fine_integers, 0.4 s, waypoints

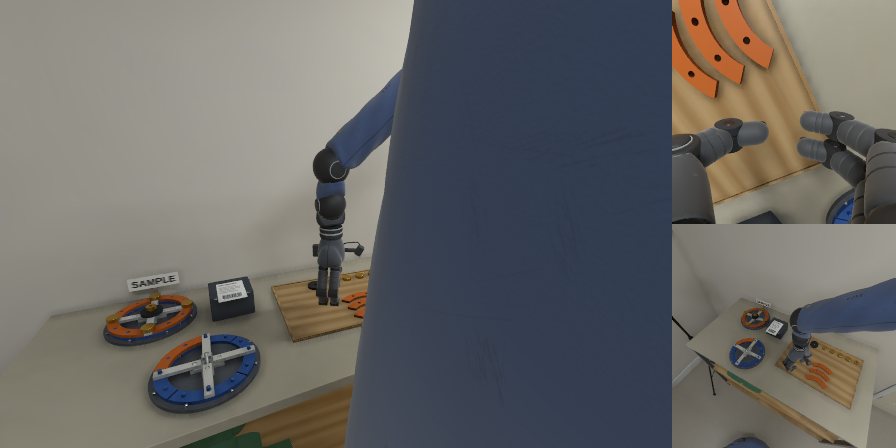R 703 -159 78, 1 -2 -100, -75 66 -2, 29, tips 0 -27 159, 15 25 160, -15 25 160. Base. Camera 64 229 491, 82 -51 -26, -53 -85 -1
70319,-15862,7828,-12909,28578,-320,2906,0,-2693,15861,1517,2466,15982,-1517,2461,15997,0,0,0

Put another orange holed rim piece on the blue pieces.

68240,-28013,6017,-19463,24687,24,2948,0,-2691,15859,1517,2393,15977,-1517,2389,15989,0,6,3
